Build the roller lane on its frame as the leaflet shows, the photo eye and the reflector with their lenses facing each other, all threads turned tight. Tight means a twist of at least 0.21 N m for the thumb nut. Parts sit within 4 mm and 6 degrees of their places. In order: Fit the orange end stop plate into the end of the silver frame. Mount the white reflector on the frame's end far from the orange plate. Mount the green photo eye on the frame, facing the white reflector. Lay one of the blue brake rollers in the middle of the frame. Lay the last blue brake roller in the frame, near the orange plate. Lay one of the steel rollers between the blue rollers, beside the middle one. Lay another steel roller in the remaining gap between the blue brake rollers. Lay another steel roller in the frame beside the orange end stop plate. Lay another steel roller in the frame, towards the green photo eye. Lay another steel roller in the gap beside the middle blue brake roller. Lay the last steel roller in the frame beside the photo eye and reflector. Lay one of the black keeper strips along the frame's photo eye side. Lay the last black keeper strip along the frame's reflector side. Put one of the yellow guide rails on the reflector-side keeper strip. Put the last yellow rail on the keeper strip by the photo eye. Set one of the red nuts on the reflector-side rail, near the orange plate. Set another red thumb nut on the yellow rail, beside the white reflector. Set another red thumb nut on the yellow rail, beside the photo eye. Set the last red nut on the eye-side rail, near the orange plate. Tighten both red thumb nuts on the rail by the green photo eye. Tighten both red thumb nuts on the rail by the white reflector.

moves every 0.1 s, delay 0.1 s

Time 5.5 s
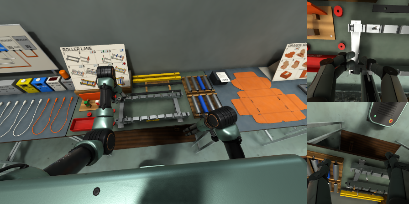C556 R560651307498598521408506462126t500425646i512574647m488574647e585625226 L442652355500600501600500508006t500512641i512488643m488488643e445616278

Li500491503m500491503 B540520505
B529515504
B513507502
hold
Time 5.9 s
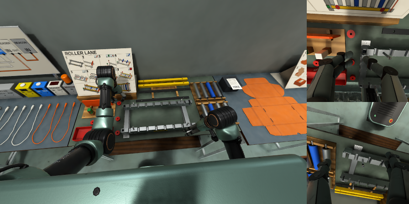C557 R562651304499598520408507462126t500425646i512574647m488574647e588624220 L443654351501600499600499508023t500521646i512481646m488481646e449615272

hold
hold
hold
hold
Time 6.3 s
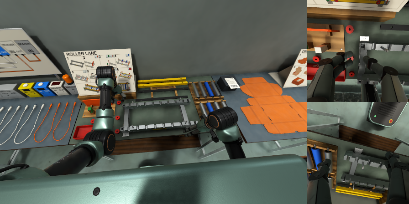C556 R561651307498598521408506462126t500425646i512574647m488574647e585625227 L442652354500600501600500508024t500521646i512480646m488480646e445616279

hold
hold
hold
hold
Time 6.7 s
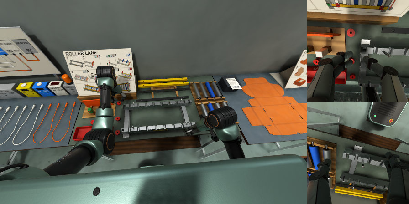C557 R561651305499598520408507462126t500425646i512574647m488574647e586625223 L443653353500600499600500508024t500521646i512480646m488480646e447616276

L488499501500514500500
L475500506500528500500
L469500508500533500500
L469500506500534500500
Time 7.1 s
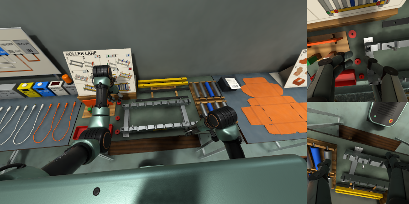C557 R561651306498598521408506462126t500425646i512574647m488574647e585625225 L436653355500600500598500482024t500521646i512480646m488480646e442615278

L470499504500534500500
L472498504501535499500
L472498505501535499500
L471499505500534500500
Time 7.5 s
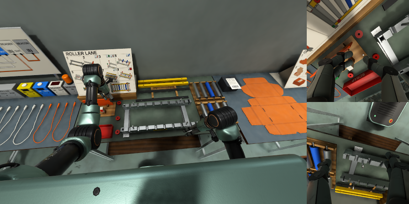C557 R561651306498598521408506462126t500425646i512574647m488574647e586625224 L424653357501600500577500436024t500521646i512480646m488480646e432613280

L471499506500533500500
L471499506500534500500
L472499505501533500500
R500499499 L474500504501531500500
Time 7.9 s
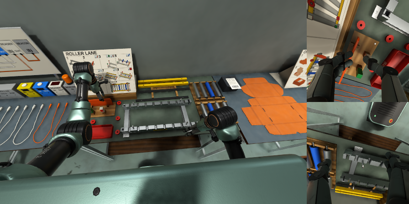C557 R561651306498598521408507462126t500425646i512574647m488574647e586625224 L412653360501600499538499407024t500521646i512480646m488480646e424609282

L479502503501523500500
L485505502500514500500
L492507501500506501500
L497506500
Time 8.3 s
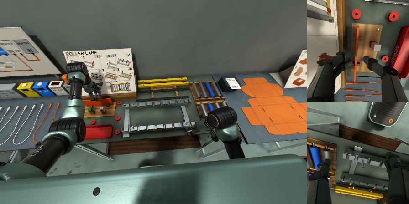C557 R561651306498598521408507462126t500425646i512574647m488574647e586625224 L404655362501600500509500400024t500521646i512480646m488480646e419606284

L501504498
L501501498
hold
hold
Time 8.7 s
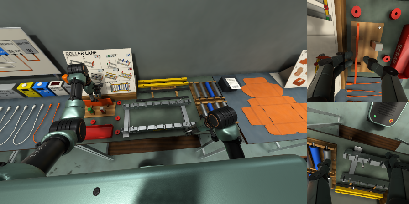C557 R561651306498598521408507462126t500425646i512574647m488574647e586625224 L403657362500600500509500400024t500521646i512480646m488480646e419606284

hold
hold
hold
L500499500
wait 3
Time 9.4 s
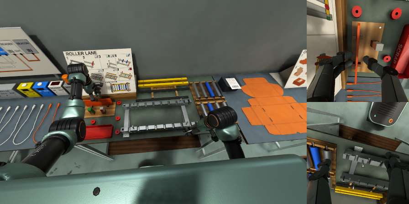C557 R561651306498598521408507462126t500425646i512574647m488574647e586625224 L403657362500600500509500400024t500521646i512480646m488480646e419606284

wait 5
L499506499
L499514500
L500518500500501500500
L500515500
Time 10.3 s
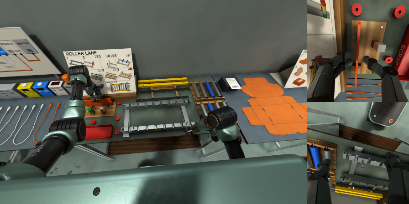C557 R561651306498598521408507462126t500425646i512574647m488574647e586625224 L403661362500600500509500400024t500521646i512480646m488480646e419606284

L500509499
hold
hold
hold
Lt500494500i500505500m500505500
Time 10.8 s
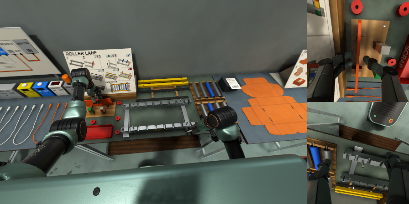C557 R561651306498598521408507462126t500425646i512574647m488574647e586625224 L403664363500600500508500400024t500521646i512480646m488480646e419606285

hold
hold
Lt500494500i500505500m500505500
Lt500495500i500505500m500505500
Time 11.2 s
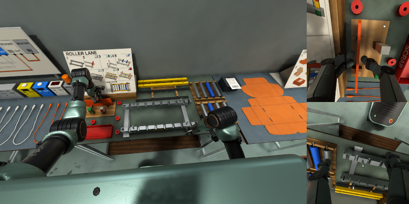C557 R561651306498598521408507462126t500425646i512574647m488574647e586625224 L403664363500600500508500400014t500515646i512485646m488485646e419606285

Lt500495500i500505500m500505500
Lt500494500i500505500m500505500
Lt500494500i500505500m500505500
Lt500499500i500501500m500501500
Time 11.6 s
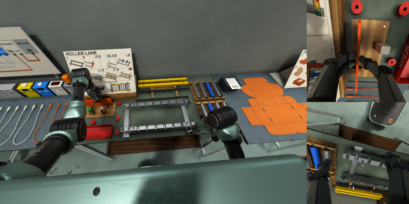C557 R561651306498598521408507462126t500425646i512574647m488574647e586625224 L403664363500600500508500400004t500510646i512489647m488489647e419606285

Lt500487493i500510495m500510495
Lt500475484i500520489m500520489
Lt500467476i500526485m500526485
L500492499t500469478
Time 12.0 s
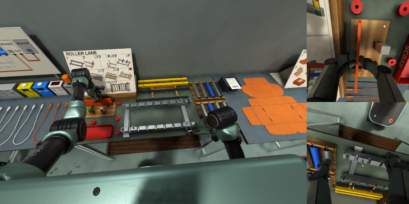C557 R561651306498598521408507462126t500425646i512574647m488574647e586625224 L403664363500600500508500400000t500508645i512491646m488491646e420606284

L500479499i500526486m500526486
L500466498t500469479
L501458498
L501456499
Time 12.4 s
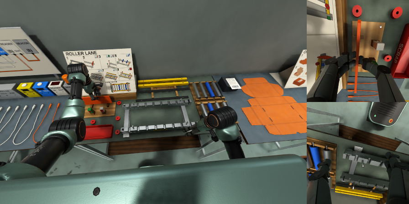C557 R561651306498598521408507462126t500425646i512574647m488574647e586625224 L403655362500600500508500400000t500507645i512491646m488491646e419606284

L500454500
L500464499
L500483498
L500495499
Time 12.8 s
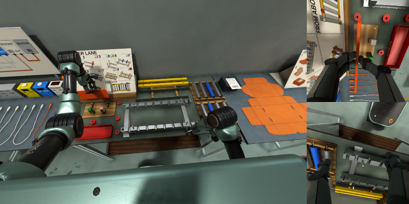C557 R561651306499598521408507462126t500425646i512574647m488574647e586625224 L403639362500600500508500400000t500507645i512491646m488491646e417603287

L500499499
hold
B499498497
B495491487
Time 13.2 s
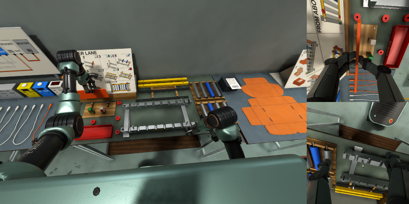C557 R561651306499598521408507462126t500425646i512574647m488574647e586625224 L403639362500600500508500400000t500507645i512491646m488491646e417602287

B488481473
B481470458
B476462446
B472456436
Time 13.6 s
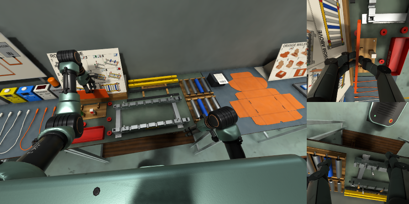C557 R562651305499598520408507462126t500425646i512574647m488574647e587624226 L404640362501600500508500400000t500507645i512491646m488491646e416602285

B468453431
B467451428
B467451427
B468452429
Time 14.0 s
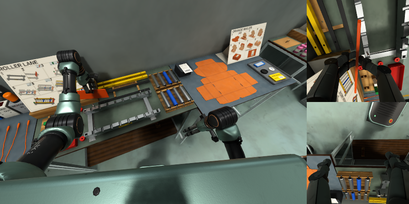C557 R561651305498598521408506462126t500425646i512574647m488574647e582625227 L403639362500600500508500400000t500507645i512491646m488491646e412602286

B470455434
B475463445
B480469454
B487479469
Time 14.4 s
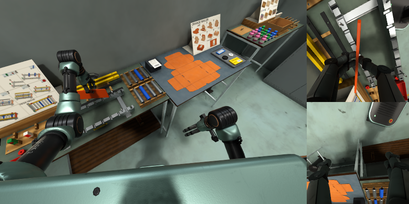C557 R560651306498598521408506462126t500425646i512574647m488574647e582625227 L402638363499600500508500400000t500507645i512491646m488491646e412602287

B493489484
hold
hold
hold
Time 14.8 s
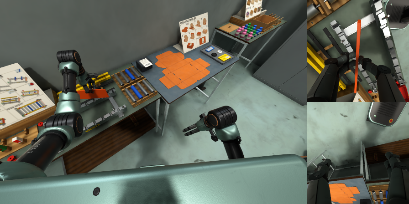C557 R561651306498598521408506462126t500425646i512574647m488574647e584625225 L402639363500600500508500400000t500507645i512491646m488491646e417602288

hold
hold
hold
hold
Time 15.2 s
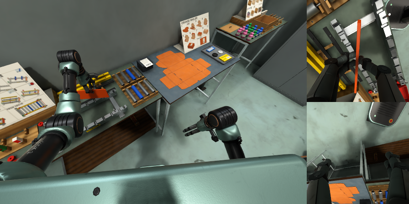C557 R561651306498598521408506462126t500425646i512574647m488574647e586625224 L403639362500600500508500400000t500507645i512491646m488491646e417602287

Lt500470480i500526485m500527485
hold
hold
L507498501500491500500
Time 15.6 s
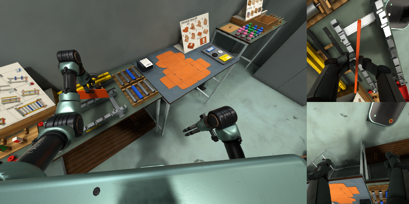C557 R561651306499598521408507462126t500425646i512574647m488574647e586625224 L403639362500600500508500400000t500507645i512491646m488491646e418602287

L516498504500476501500
L522498507500466501500
L523498508500463502500
L523499508500464502500
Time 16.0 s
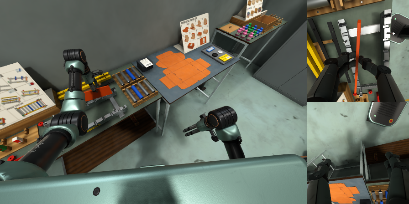C557 R561651306499598521408507462126t500425646i512574647m488574647e586625224 L409639365499600499543500410000t500507645i512491646m488491646e421602289

L523499508500464501500
L522499508500464501500
L522498508501463502500
L523498508501463502500
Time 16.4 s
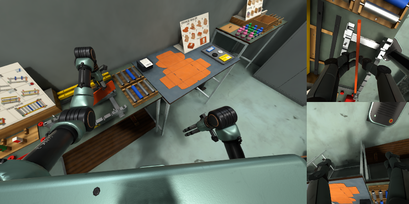C557 R561651306499598521408507462126t500425646i512574647m488574647e586625224 L419639369498600498583501445000t500507645i512491646m488491646e429600293

L523498507501463502500
L522499508501463502500
L523499508501463501500
L520502507501464502500
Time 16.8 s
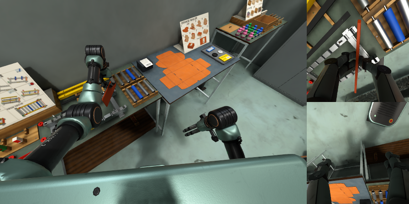C557 R561651306498598521408507462126t500425646i512574647m488574647e585625224 L428639373496600497600504496000t500507645i512491646m488491646e435596296

L516509505501464502500
L509516502502466502500
L504520500502470502500
L501520498501479501500
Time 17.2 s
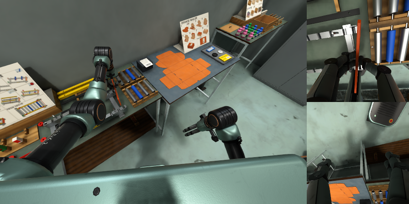C557 R561651306498598521408506462126t500425646i512574647m488574647e585625224 L434644375494600497589507545000t500507645i512491646m488491646e439593298

L499513498
L499508498
L499502499500500500500
hold
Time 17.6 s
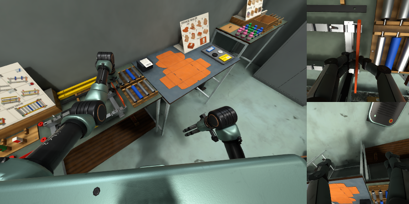C557 R561651306498598521408506462126t500425646i512574647m488574647e586625224 L434650375494600496582507556000t500507645i512491646m488491646e440594297

hold
L500499498
hold
hold
L500499497
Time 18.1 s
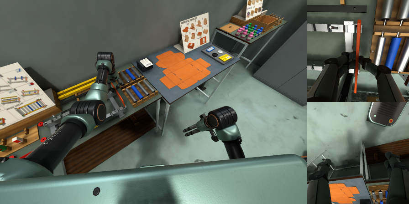C557 R561651306498598521408506462126t500425646i512574647m488574647e586625224 L434650375494600496582507556000t500507645i512491646m488491646e440594298

hold
hold
hold
L500498499
hold
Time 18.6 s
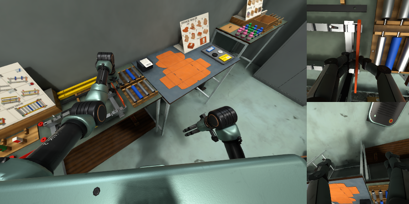C557 R561651306498598521408506462126t500425646i512574647m488574647e586625224 L434650375494600496582507556000t500507645i512491646m488491646e440594297

hold
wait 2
L497499496500499500500
L495499495500499499500
L494500494500499499500
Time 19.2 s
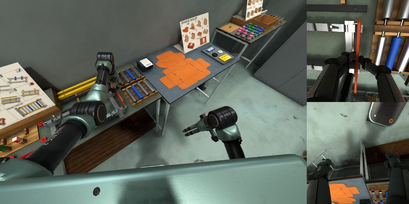C557 R561651306498598521408506462126t500425646i512574647m488574647e585625224 L434650374494600496582507557000t500507645i512491646m488491646e440595297

L495501494500499499500
L497503496
L498505498
L499507499
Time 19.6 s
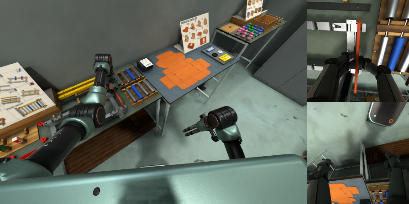C557 R561651306498598521408507462126t500425646i512574647m488574647e586625224 L432652373496600496581506558000t500507645i512491646m488491646e438597296

L500510498t500471481i500527485m500528484
L500511499
L500513498
L500513498
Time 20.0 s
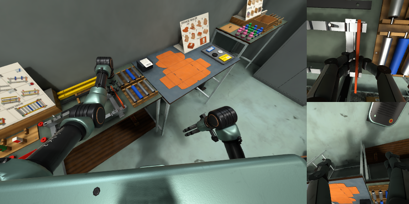C557 R561651306498598521408506462126t500425646i512574647m488574647e586625224 L432657373495600496581506558000t500507645i512491646m488491646e438597296

L499511498
L499506499
hold
hold
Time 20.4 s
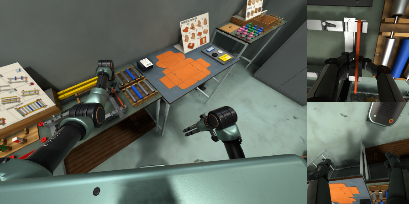C557 R561651306498598521408507462126t500425646i512574647m488574647e585625224 L432661373495600496581506558000t500507645i512491646m488491646e438596296

hold
L500499498t500477487i500521490m500521489
L500498498t500492496i500507497m500508497
Lt500501500i500499500m500499500
Lt500502500i500498500m500498500
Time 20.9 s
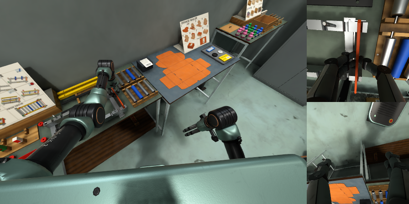C557 R561651306498598521408506462126t500425646i512574647m488574647e586625224 L432660373495600496581506558000t500508645i512491646m488491646e438597296

Lt500502500i500497500m500497500
L499496498t500503500i500496500m500496500
L497486497t500514500i500488500m500488500
L493476495501501500500t500516500i500487500m500486500
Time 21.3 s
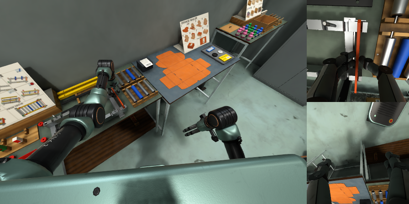C557 R561651306498598521408506462126t500425646i512574647m488574647e586625224 L432660373496600496581506558006t500511645i512488646m488488646e438597296

L480481487501505499500i500489500m500489500
L467492478500508498500
L460498473500509498500
L459499474501508498500
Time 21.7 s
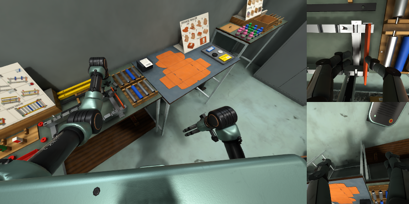C557 R561651306498598521408506462126t500425646i512574647m488574647e585625224 L424653368496600497585504552034t500526645i512475646m488475647e433603291

L460500474501508498500
L460500474501509498500
L460499474501509499500
L463499476501507499500
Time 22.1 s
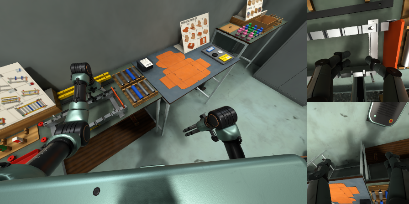C557 R561651306498598521408506462126t500425646i512574647m488574647e586625224 L407653358499600499591501541036t500527645i512474646m488474647e420610281

L477499484500504499500
L491499493
hold
L502499500500500500500
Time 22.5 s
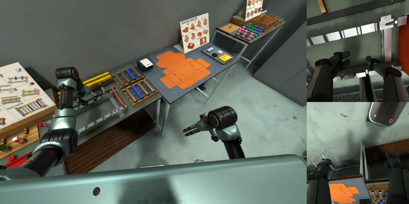C557 R561651306499598521408507462126t500425646i512574647m488574647e586625225 L397653351500600500594500535036t500527645i512474646m488474647e412611275

hold
B501500501
B506501507
B515502520
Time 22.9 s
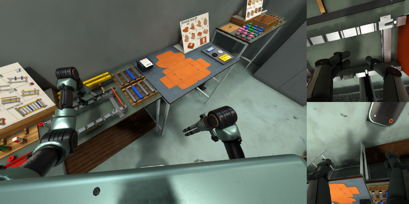C557 R561651306498598521408506462126t500425646i512574647m488574647e585625225 L397653351500600500594500535036t500527645i512474646m488474647e411611275

B527504535
B537506548
B545508559
B550509566
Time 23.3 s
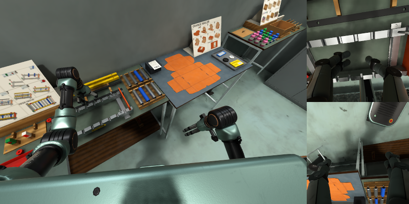C556 R561651307498598521408506462126t500425646i512574647m488574647e585625227 L396653352500600501594500535036t500527645i512474646m488474647e411611277

B555511573
B555511574
B555511574
B551510568
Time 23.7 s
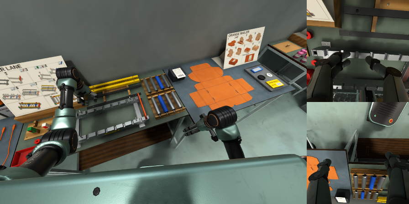C557 R561651306498598521408506462126t500425646i512574647m488574647e585625224 L396653351500600500594500535036t500527645i512474646m488474647e411611274

B545509560
B537507550
B528505538
B518502524
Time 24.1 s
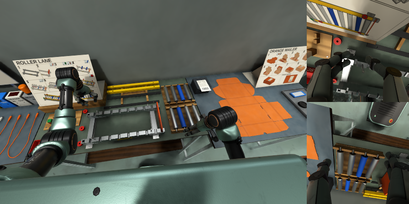C557 R561651305499598520408507462126t500425646i512574647m488574647e586625222 L397654350500600500594500535036t500527645i512474646m488474647e412611272

hold
hold
L500497495 B500500500
L486498488500503500500
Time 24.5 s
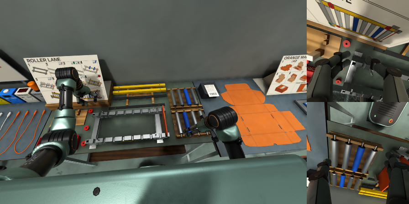C557 R561651305499598520408507462126t500425646i512574647m488574647e586625223 L397653350500600500594500535036t500527645i512474646m488474647e412611273

L469499482500505500500
L458500476500507500500
L457499471500508500500
L456498467500508500500
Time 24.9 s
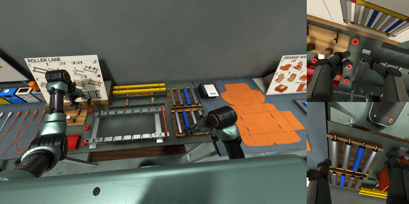C557 R561651306498598520408506462126t500425646i512574647m488574647e586625224 L386653344500600500596500529036t500527645i512474646m488474647e403611267

L458498468500507500500
L459498470500507500500
L460501472500507500500
L470509479500506500500
